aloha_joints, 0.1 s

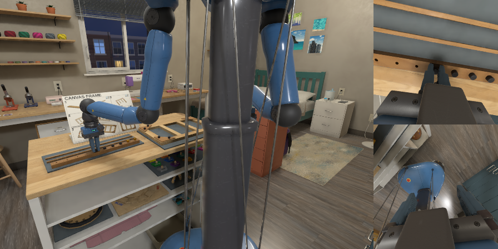R joints -4 -32 138 0 -107 4, 235 -205 115, 0 0 -100, 0 -100 0, 94. L joints 65 6 92 0 -98 -31, 245 573 41, 0 0 -100, 57 -82 0, 12. Torso joints 747. Base. Camera -722 209 472, 94 -11 -31, -11 -99 -1
[1.138, 0.103, 1.614, 0.000, -1.717, -0.535, 0.13, -0.068, -0.555, 2.413, -0.001, -1.860, 0.072, 1.00, 0.747, 0.000, 0.000, 0.000]

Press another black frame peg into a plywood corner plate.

[1.138, 0.106, 1.674, 0.000, -1.780, -0.535, 0.00, -0.067, -0.555, 2.413, 0.000, -1.859, 0.070, 0.99, 0.747, 0.000, 0.000, 0.000]
